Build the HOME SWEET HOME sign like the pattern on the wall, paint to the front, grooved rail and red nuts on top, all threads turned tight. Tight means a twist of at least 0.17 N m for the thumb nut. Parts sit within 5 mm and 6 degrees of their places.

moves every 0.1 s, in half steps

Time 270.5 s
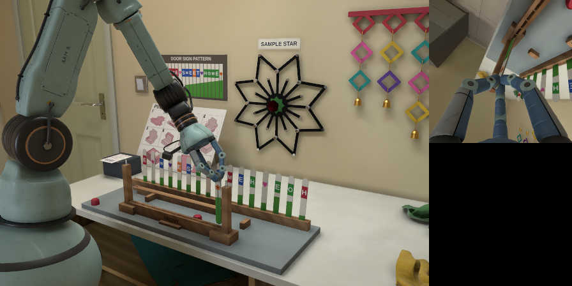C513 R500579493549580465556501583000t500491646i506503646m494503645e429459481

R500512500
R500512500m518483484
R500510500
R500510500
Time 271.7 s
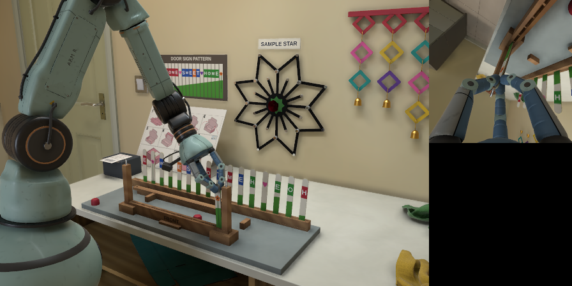C513 R499586492550579466557499582000t500491646i506503646m494503646e433462485

R500510500
R500506500
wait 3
Rt500512493i491491493m509491493
R498500500t500500499i499500500m501500500
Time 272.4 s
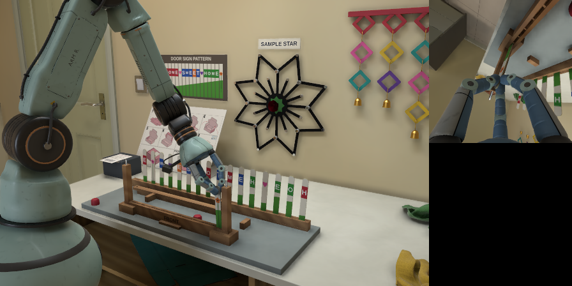C513 R499587492550579466557499582000t500491646i506503646m494503646e434462486

R496500501t500498500i502501500m498501500
R496500503t500496500i504502500m497502500
R497498505t500494500i508504500m493504500
R497492507t500493500i509504500m492505500
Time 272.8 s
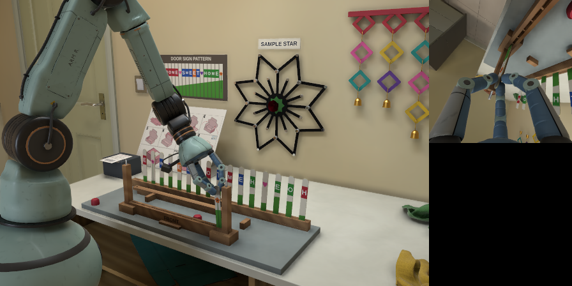C513 R499587493550579466557499582010t500485646i511506646m489506646e434462486

R497476507t500497500i506503500m494503500
R501460506
R511446502505500505500
R527440501509500513500i500500501m500500501
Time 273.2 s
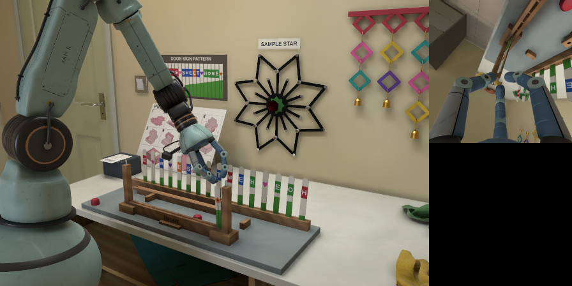C513 R500577494548582468557499582018t500483646i515508646m485508646e429459481

R556454514511500514500
R579474530511500514500
R592490541509500515500
R594498543509500515500
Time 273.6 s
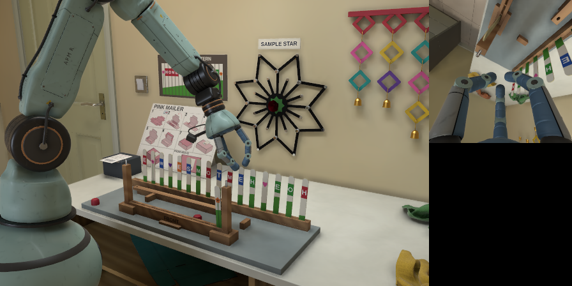C513 R516573501537589474557500582018t500483646i515508647m485508647e434461481

R592502543509500513500
R590502544511500512500
R590504542511500514500
R587510540511500514500
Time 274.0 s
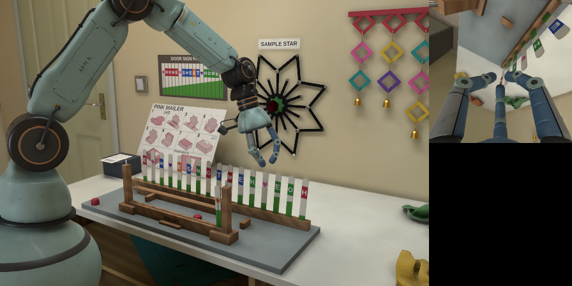C513 R535573510526595481558500582018t500483646i515508647m485508647e450470486

R569532531511500512500
R547552521511500512500
R525558512508500509500
R507554503505498505500
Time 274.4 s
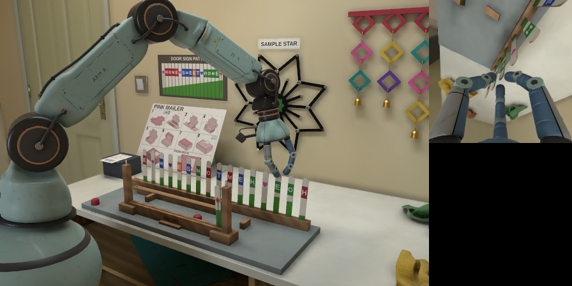C513 R543583515518597487558500582018t500483646i515508647m485508647e462482490

R500540498
R498528498502500500500
R498514500
hold
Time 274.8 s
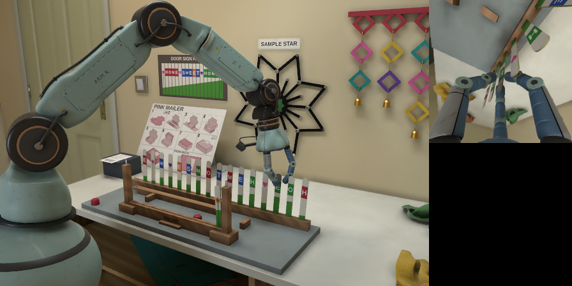C513 R543589515517598488557500582018t500483646i515508647m485508647e464484490

hold
hold
R500498502500500502500t500504501i495497500m505497500
R499498504
R498500502500500502500t500505500i495497500m505497500
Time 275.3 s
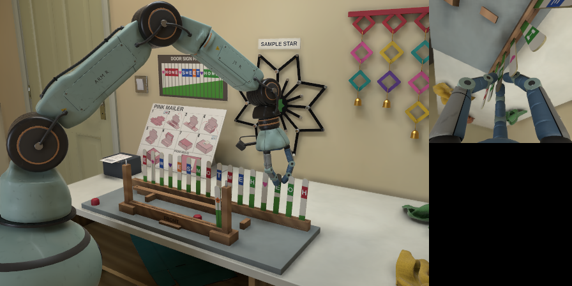C513 R543589515516598488557500582010t500486647i511506647m489506647e465485490

Rt500506499i494497499m506497499
R500500500t500506500i495497500m505497500
Rt500503500i495497500m505497500
R500492500t500504497i494496496m506496496
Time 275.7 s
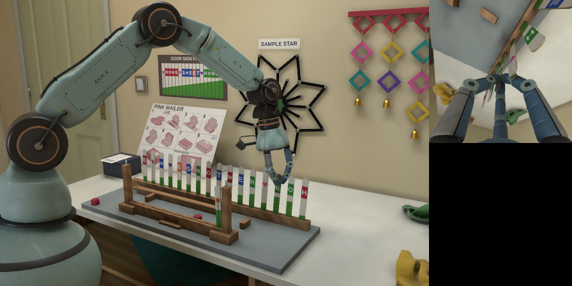C513 R543589515516598488557500582003t500490648i508505648m492505648e465485491

R500484500t500512492i485491488m516491488
R502470500t500520487i477486480m523486480
R500456498t500521487i477486480m524486480
R482450489i477486482m522486482
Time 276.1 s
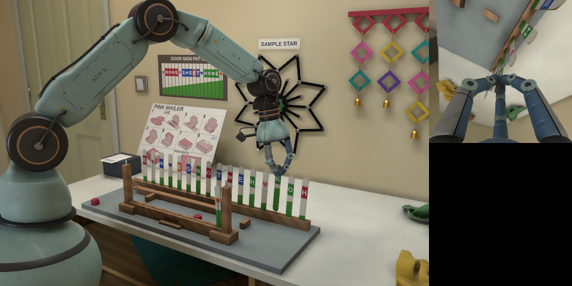C513 R542581515516598489557500582000t500491646i506503645m495503645e463482489

R456452482498500498500i478486482
R425468482
R403486482498500498500
R393496484497500496500
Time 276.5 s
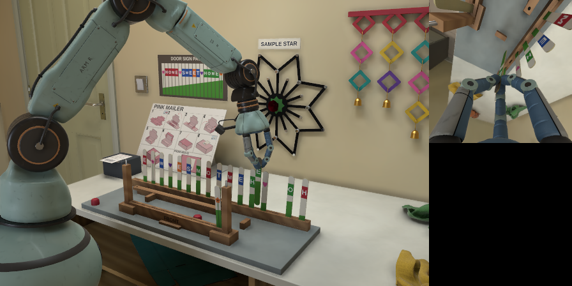C513 R525576511518597487557500582000t500491646i506503645m495503645e451471486

R391500484497500496500
R394504478498500498500
R401504470498502498500
R419508461498502498500
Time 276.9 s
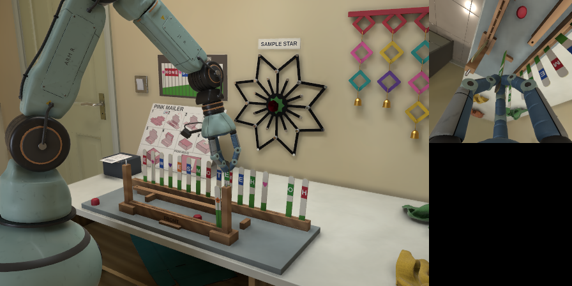C513 R503577505522597485558499582000t500491646i506503645m495503645e435461481

R442510452496500499500
R463512456
R475510466498500498500
R486506480m521485482
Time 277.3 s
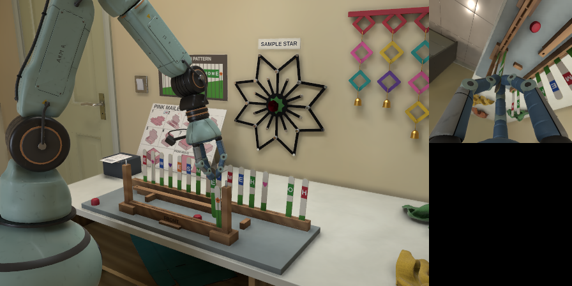C513 R496579497523596484557500582000t500491646i506503645m495503645e429458476

R494502491i479485483
hold
hold
hold
R500502500
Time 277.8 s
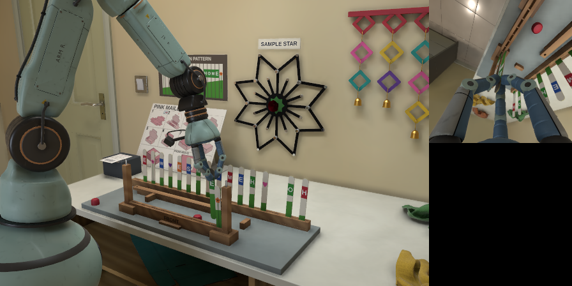C513 R496579496523596483558500582000t500491646i506503645m495503645e428458476

R498504498498500500500
R497508496496498501500
R497510496
R500510498
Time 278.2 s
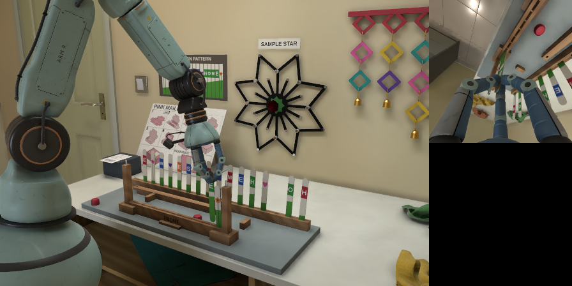C513 R495581495523596482557502582000t500491646i506503645m495503645e429458477

R500510498
R500512500
R500512500
R500512500t500520487i480484483m520484483
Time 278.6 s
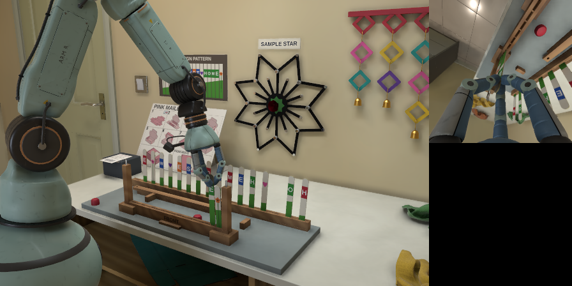C513 R495583495523596482557502582000t500491646i506503645m495503645e431459478

R500512498
R500512498
R500510498
R498510498502500500500
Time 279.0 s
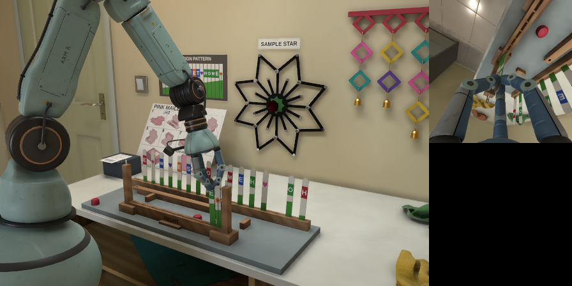C513 R495586495523596482557502582000t500491646i506503645m494503645e432459479

R498510498
R500510498502500500500
R504510497502500502500
R505510495503500504500
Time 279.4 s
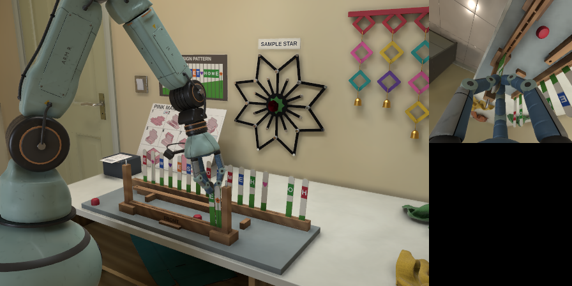C513 R495588494522596484557501582000t500491646i506503645m494503645e434460479

R506510497503500504500
R504508497503500504500
hold
hold
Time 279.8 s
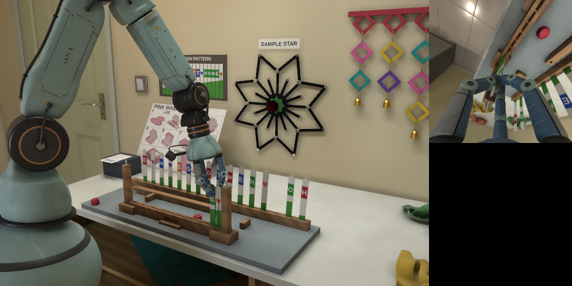C513 R496589494521597485557500582000t500491646i506503645m494503645e435461479

hold
Rt500511494i490491493m510491493
R500500502t500501500i499500500m501500500
Rt500498500i502501500m498501500
Rt500496500i503502500m497502500
Rt500494499i506503499m493503499
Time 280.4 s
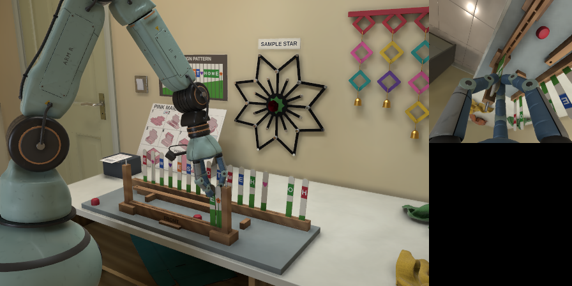C513 R496589494520597485557501582005t500487646i508505646m492505646e435461479

Rt500493499i506503500m492504500
Rt500496500i506503501m494503501
Rt500499501
R498490502
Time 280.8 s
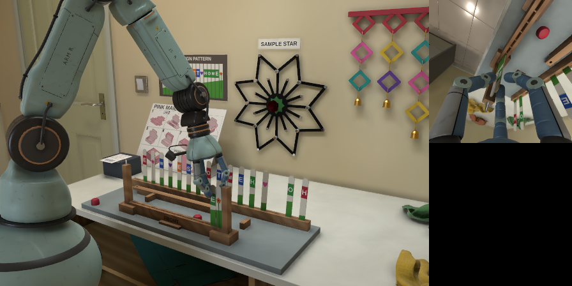C513 R496589494520597485557501582017t500482646i514508646m485508646e435461479

R497472505
R499450504502500502500
R500434500503500506500
R498436521503500507500
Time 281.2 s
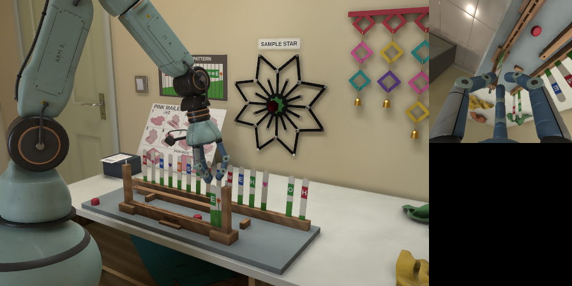C513 R495578495518597487557500582018t500483647i514508646m485508647e429458475

R491454561505500507500
R487476592505500507500
R483492601505502507500
R481500603506502509500
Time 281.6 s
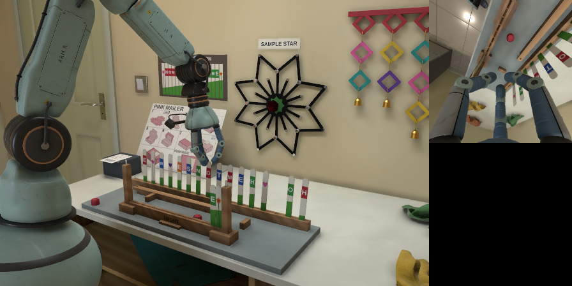C513 R492573515513599490557500582018t500483647i514508646m485508647e428458478

R483502601506500509500
R483502601506500509500
R481502601508500509500
R481502601507500507500
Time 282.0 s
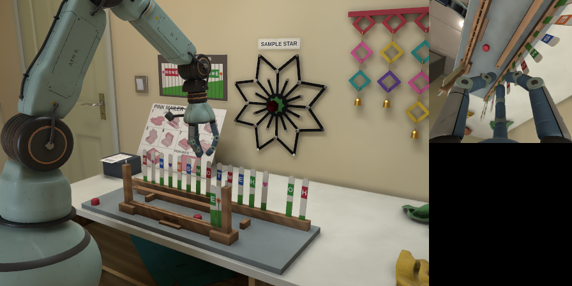C513 R488573537506600494557501582018t500483647i514508646m485508647e433462487

R483504601505500507500
R485518589506500509500
R487542572508500509500
R492558544507500507500
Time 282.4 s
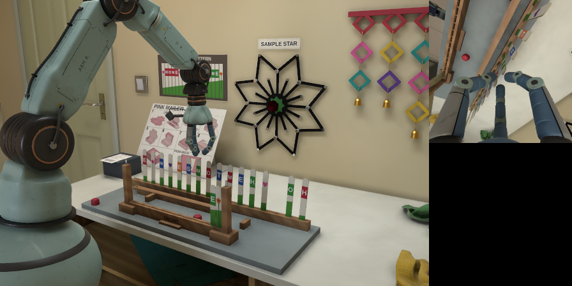C513 R484579554501600498557501582018t500483647i514508646m485508647e437469498

R497562517
R500552502
R500538498
R500522498
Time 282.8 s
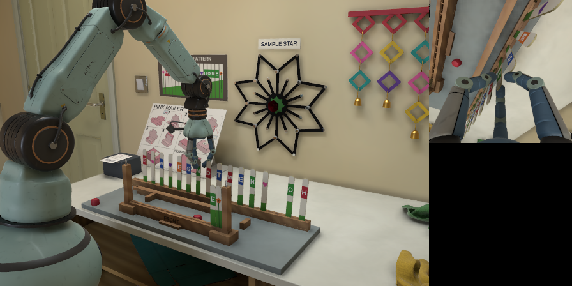C513 R484589556500600499557501582018t500483647i514508646m485508647e441474503

R500510500
R500502500
hold
hold
Rt500505500i496498500m504498500
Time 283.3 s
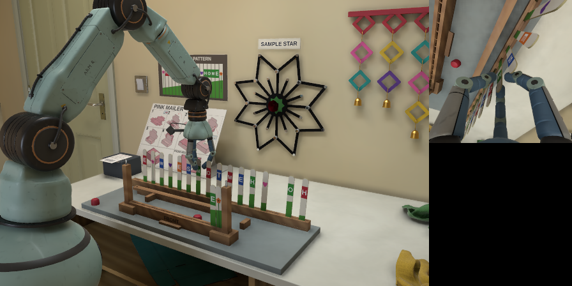C513 R484590556500600499557501582017t500483647i514508646m485508647e441474503

hold
Rt500505500i496498500m504498500
Rt500505500i496497500m505497500
Rt500505500i496497500
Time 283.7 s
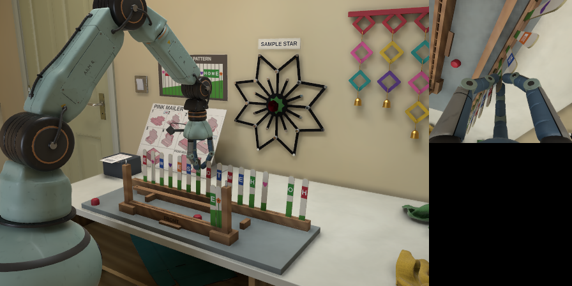C513 R484590556500600499557501582006t500489647i510506647m490506647e441474503

R500498500t500505500i496497500m505497500
R500492500t500504498i495497497m505497497
R500482500t500512493i486491490m515491490
R502468500t500519487i477486482m523486481
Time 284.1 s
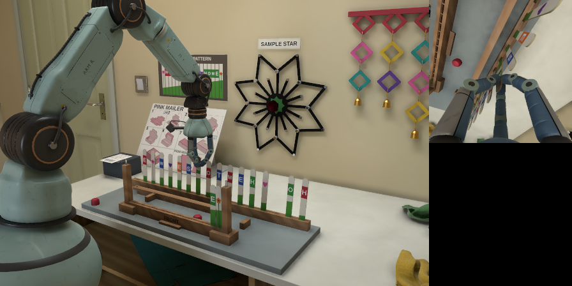C513 R484587556500600500557500582001t500492647i507505646m493505646e440473502

R503458495t500521486i477486481m524485480
R502454479i477486482
R502456459m522485482
R509470431498500500500
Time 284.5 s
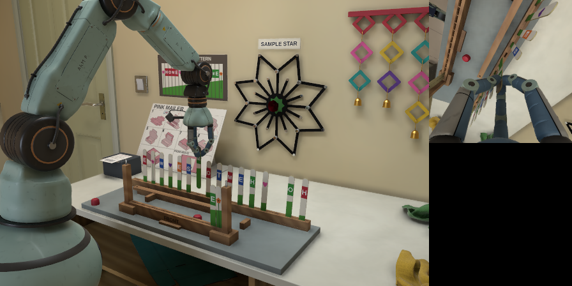C513 R485577549500600500557500582000t500493646i506505645m494505645e437468496

R515486411498500498500i479485482
R518496405498500498500
R518502403498500498500
R520504402498500498500
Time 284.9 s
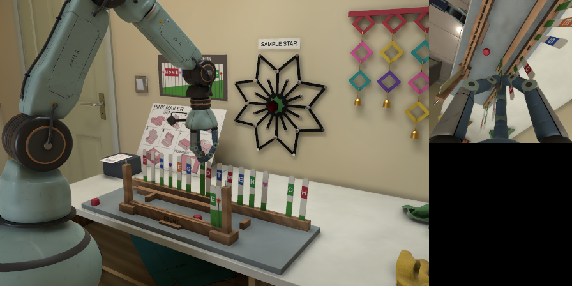C513 R489577529501600499557500582000t500493646i506505645m494505645e435463486

R520504404497500496500
R519504407i479485483m521484483
R515506411496502499500
R511508422495502497500
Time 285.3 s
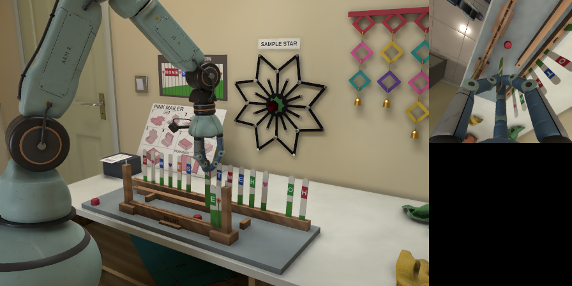C513 R493578509502600497558501582000t500493646i506504645m494504645e433460479

R505510432
R496508450
R492508467498500498500
R492506481
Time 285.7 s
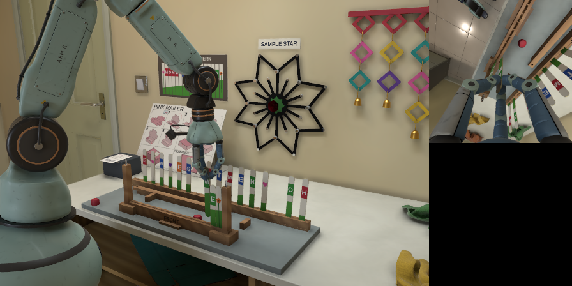C513 R492580499504600496558501582000t500492646i506504645m494504645e432459476

hold
R500500498i480484483m520483482
hold
hold
R500502500
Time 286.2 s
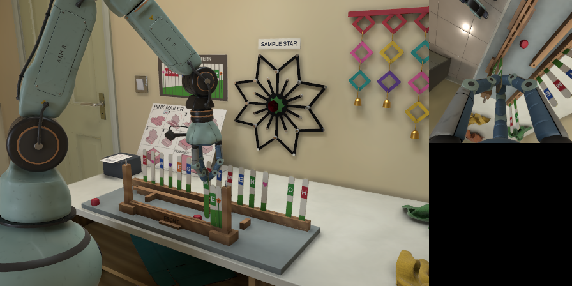C513 R492580498504600496558501582000t500492646i506504645m494504645e431458475

R500504498498498500500
R499508496496498501500
R497510496
R498512498
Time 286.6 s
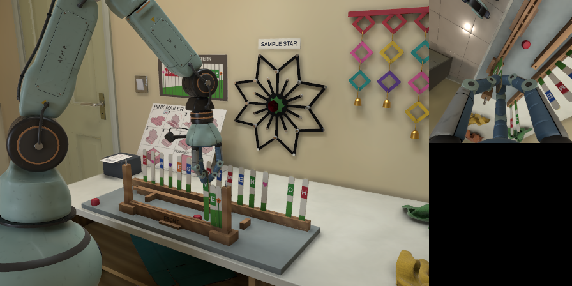C513 R491582498504600494557502582000t500492646i506504645m494504645e432459476

R500512500
R500512500
R500512500
R500510500
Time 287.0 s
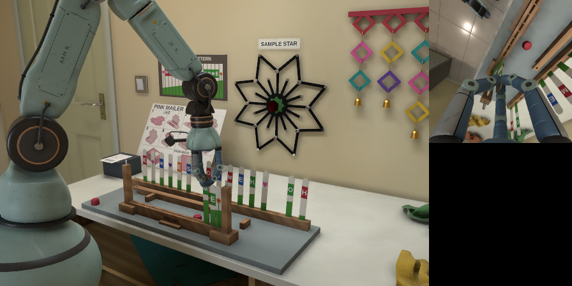C513 R491584498504600494557502582000t500492646i506504645m494504645e434460477

R500510500t500521487m519483483
R498512498
R498512498502500498500
R499512496t500520487i477486482m523486481
